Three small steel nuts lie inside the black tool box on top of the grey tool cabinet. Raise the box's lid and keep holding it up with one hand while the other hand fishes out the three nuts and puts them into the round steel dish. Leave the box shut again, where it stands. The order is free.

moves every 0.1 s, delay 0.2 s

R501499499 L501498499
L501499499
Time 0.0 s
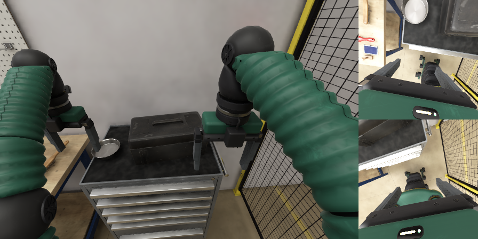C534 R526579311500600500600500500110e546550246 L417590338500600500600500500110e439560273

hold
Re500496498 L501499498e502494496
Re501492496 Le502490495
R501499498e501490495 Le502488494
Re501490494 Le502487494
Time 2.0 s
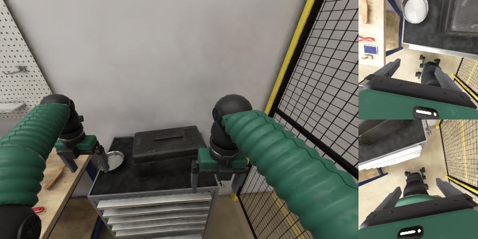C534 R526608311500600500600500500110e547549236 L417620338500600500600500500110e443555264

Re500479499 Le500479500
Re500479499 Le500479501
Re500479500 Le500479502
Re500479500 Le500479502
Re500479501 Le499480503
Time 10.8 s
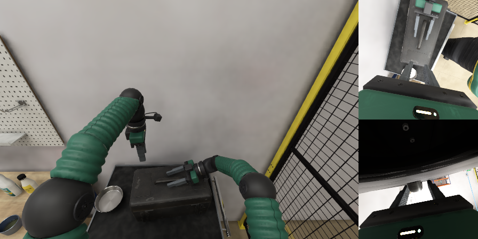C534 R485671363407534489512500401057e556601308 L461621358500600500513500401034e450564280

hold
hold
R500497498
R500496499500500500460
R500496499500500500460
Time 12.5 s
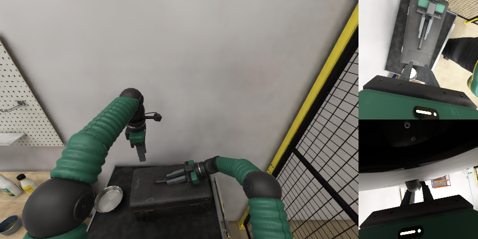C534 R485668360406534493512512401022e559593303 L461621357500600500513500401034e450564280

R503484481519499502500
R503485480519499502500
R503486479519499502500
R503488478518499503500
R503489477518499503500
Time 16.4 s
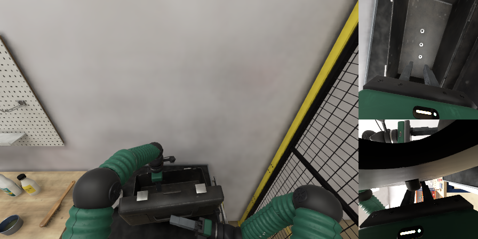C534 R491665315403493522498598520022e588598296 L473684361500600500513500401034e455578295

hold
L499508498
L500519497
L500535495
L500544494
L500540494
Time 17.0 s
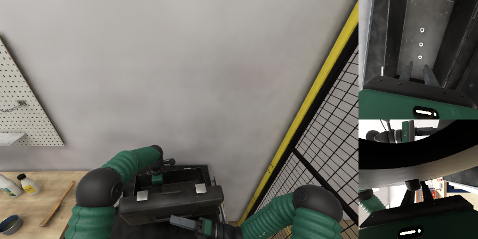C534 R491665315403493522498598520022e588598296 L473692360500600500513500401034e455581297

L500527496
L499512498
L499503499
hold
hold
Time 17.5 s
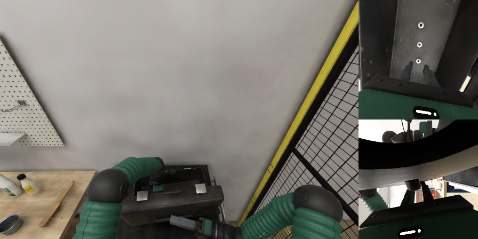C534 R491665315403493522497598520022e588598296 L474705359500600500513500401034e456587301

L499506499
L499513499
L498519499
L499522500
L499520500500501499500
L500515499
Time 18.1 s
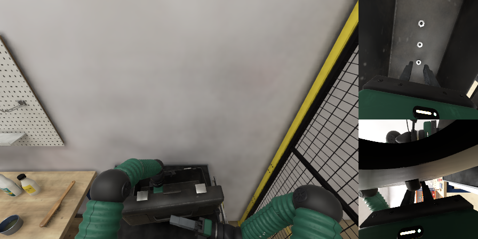C534 R491665315403493522497598520022e588598296 L473711359500600500513500401034e456591304

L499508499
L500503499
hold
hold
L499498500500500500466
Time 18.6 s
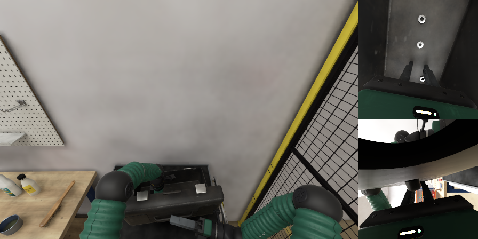C534 R491665315403493522497598520022e588598296 L473717359501600500512500401034e456594305

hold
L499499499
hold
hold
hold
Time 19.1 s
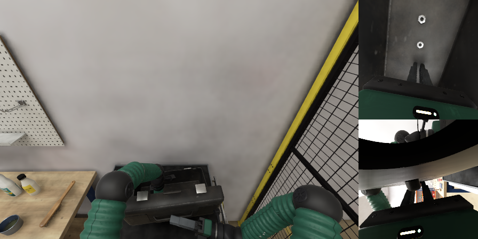C534 R491665315403493522497598520022e588598296 L473717359501600500512500401000e456594305

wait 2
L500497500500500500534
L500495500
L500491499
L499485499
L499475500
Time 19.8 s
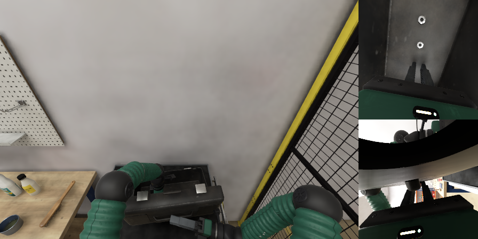C534 R491665315403493522497598520022e588598296 L473716359500600500512500401031e456593305

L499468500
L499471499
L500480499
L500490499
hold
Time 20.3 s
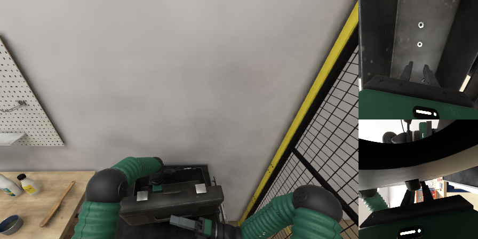C534 R491665315403493522497598520022e588598296 L473703359501600500512500401034e455585300

hold
hold
L513501504
L527504508
L535505510
L532505509
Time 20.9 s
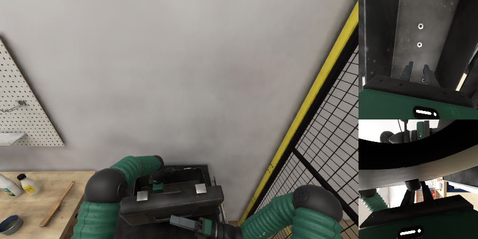C534 R491665315403493522497598520022e588598296 L477703360501600500512500401034e458588302

L520502506
L507500502501500500500
hold
hold
hold
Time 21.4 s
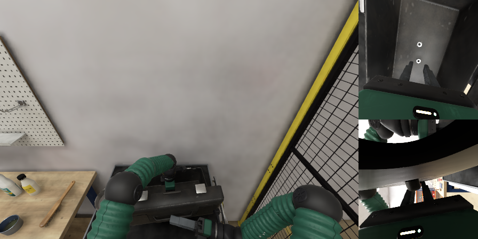C534 R491665315403493522497598520022e587598296 L488705363500600500512500401034e463592303

L499506499
L499513499
L499519499
L499522499
L499520499
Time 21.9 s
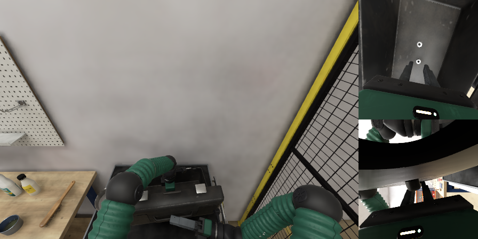C534 R491665315403493522497598520022e587598296 L488709363500600500512500401034e464595304

L499515500
L500508500
L500503499
hold
L499499499
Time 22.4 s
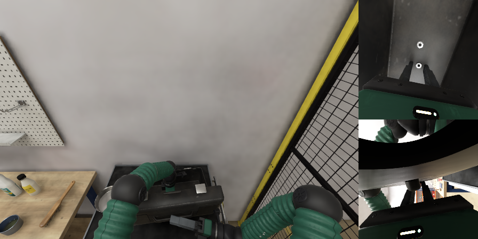C534 R491665315403493522497598520022e587598296 L488717363500600500512500401034e464600306

L499499499500500500466
hold
hold
hold
hold
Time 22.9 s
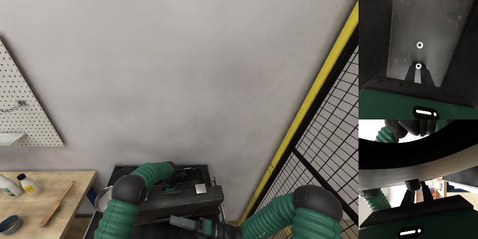C534 R491665315403493522497598520022e587598296 L488718363500600500512500401016e464600306

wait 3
L499492500
L498483499
L491471498
L481463497
L468460496
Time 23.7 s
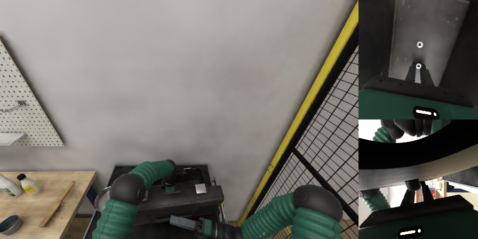C534 R491665315403493522497598520022e587598296 L487711363500600500512500401015e463595304

L459461494
L454463493499499500500
L453464493
L451467493
L448471494
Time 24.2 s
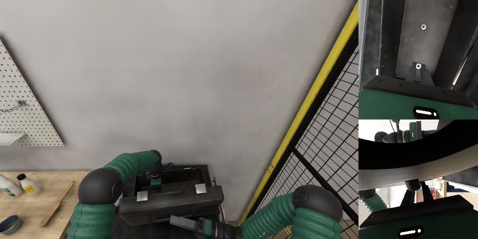C534 R491665315403493522497598520022e587598296 L467692360500600501512500401015e451580296

L445479495
L443488496
L442496496
L442501497
L442508498
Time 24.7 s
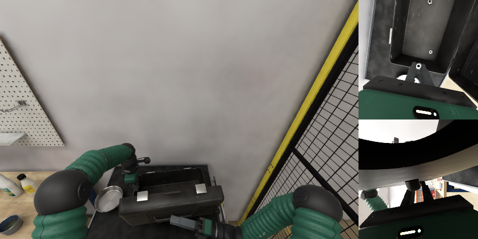C534 R491665315403493522497598520022e588598296 L438683358500600500512500401015e437575291

L443514499
L446522498
L449527499
L451529499
L454528500
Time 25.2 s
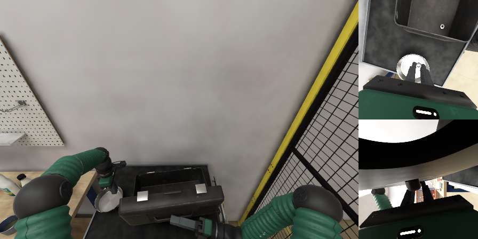C534 R491665315403493522497598520022e588598295 L409692358501600499512499401015e423583293

L464522500
L476514499
L488505499
hold
hold
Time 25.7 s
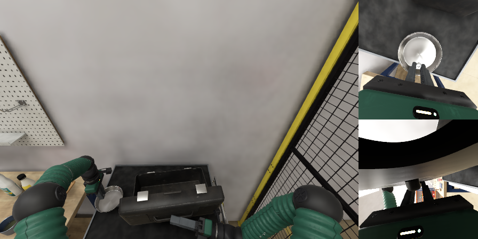C534 R492665315403493522497598520022e588598295 L393702358500600500512500401015e415593295

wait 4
L501499499
hold
hold
hold
L505501501
L509506502
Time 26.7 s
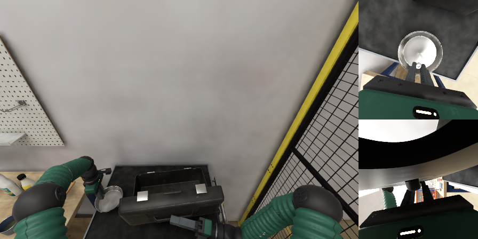C534 R491665315403493522497598520022e588598295 L393702358500600500513500401015e415593295

L509518501
L505527500
L502526499
L501518500
L501509499
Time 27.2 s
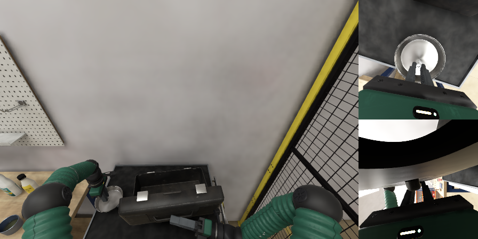C534 R491665315403493522498598520022e588598295 L396712359500600499513499401015e416598298

L500503499500500501519
L500499499
hold
hold
hold
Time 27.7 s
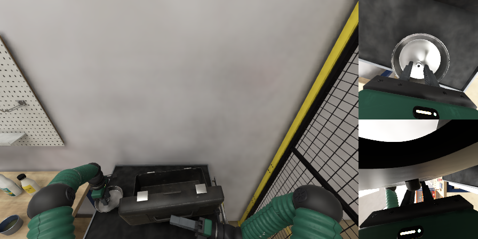C534 R491665315403493522497598520022e588598296 L397715359499600500513500401034e416600299

hold
L500491499
L501482499
L504468499
L510457499
L524455498500500499500e518469491
L538459497
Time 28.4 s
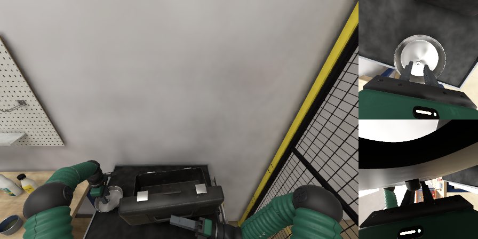C534 R491665315403493522497598520022e588598295 L398706359499600500513500401034e418592296

L546464497
L550469498500501500500
L553475498
L555480497
L556489496
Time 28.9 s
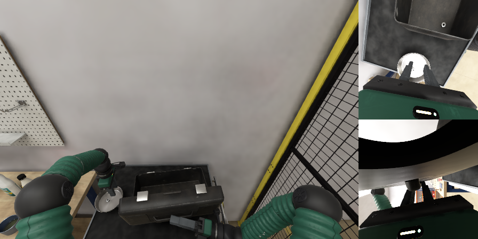C534 R491665315403493522497598520022e588598296 L419687358500600501512501401034e431576291

L555497495499499499500
L545506494499495501500
L532511492498491503500
L519512492497487505500
L511511493496483506500
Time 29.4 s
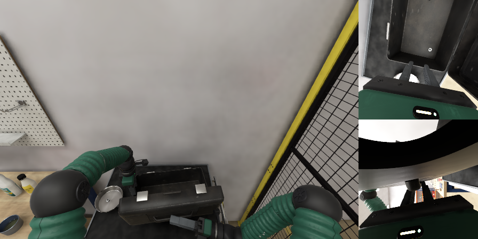C534 R491665315403493522497598520022e587598296 L445685356498600500517500401034e444573291

L507512493496482506500
L506513492496482506500
L505514491496482507500
L505515491496482507500
L505516491496482507500
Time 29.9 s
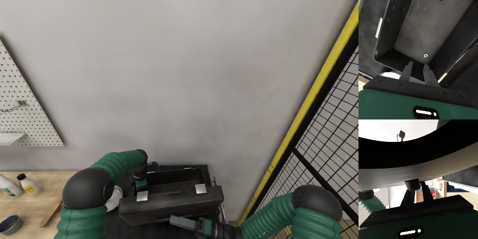C534 R491665315403493522497598520022e588598296 L451692352489599491546497411034e453579296

L504517491496482507500
L504516491496483507500
L504514492497484506500
L503510494498488504500
L502506495498493503500
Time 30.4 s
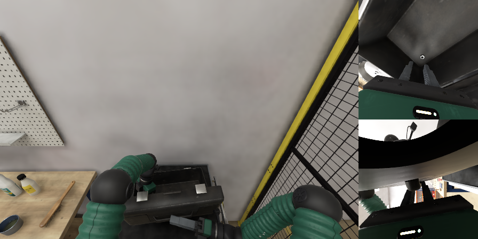C534 R491665315403493522497598520022e588598295 L453701348481596478572499431034e461588301

L500502497499497501500
L500500498500499500500
hold
hold
L499499499
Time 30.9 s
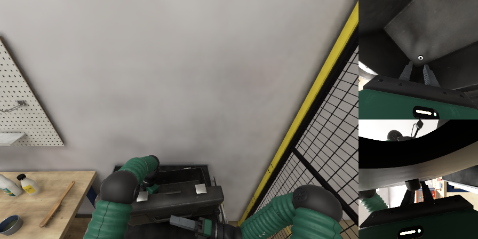C534 R491665315403493522497598520022e588598295 L454704346480595475579500438034e462590302

hold
hold
L498499498
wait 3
L500501499500496501500
L501504498501492502500
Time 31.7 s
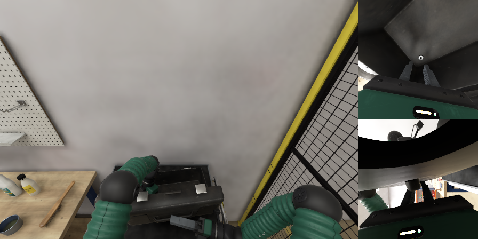C534 R491665315403493522497598520022e588598295 L454704346480595475579500438034e461590302

L502507497502487503500
L502509496502484504500
L501513496502485504500
L501517497502490503500
L501518498501495501500
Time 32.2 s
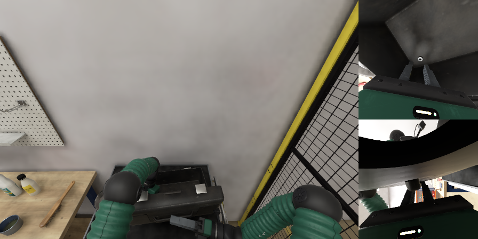C534 R491665315403493522497598520022e587598295 L454708345481594473589506455034e464594303

L500517499
L499510499
L500503499
hold
hold
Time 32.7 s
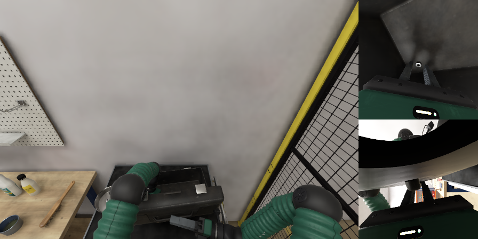C534 R491665314403493522497598519022e588598295 L455716345481594472592508462034e464599305

L499499499
L499499499500500500466
hold
hold
hold
